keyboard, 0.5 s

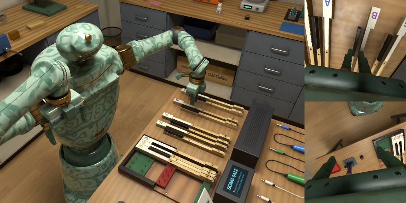R -265 601 552, 0 100 0, 64 0 77, 110. L 196 825 938, 0 100 -1, 50 0 87, 17. Base. Camera 1707, 0 66 75, 100 1 0

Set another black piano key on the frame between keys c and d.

L> f32 s1 q1
